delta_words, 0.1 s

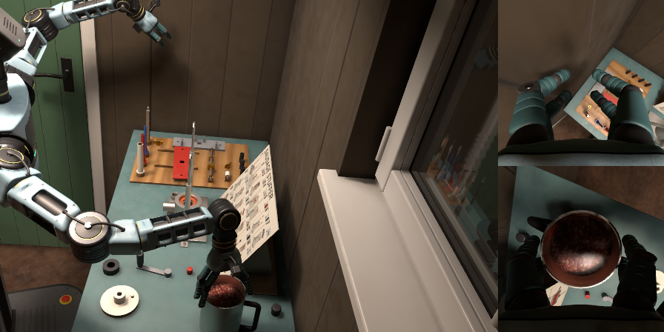R 58 948 789, 11 96 -24, -92 0 -39, 112, tips 19 -66 131, 19 66 131, -19 66 131, -19 -66 131. L -249 644 1715, 54 71 45, 64 0 -77, 30, tips 19 23 131, 19 -23 131, -19 -23 131, -19 23 131. Base. Camera 1870, 7 57 82, 99 -13 0

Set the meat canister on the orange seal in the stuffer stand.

R down 1 near 1 tipaway 0t500502500i500498500m500497500r500502500 L right 0 tipaway 0 open 1t500500500i500500500m500500500r500500500 B500500500
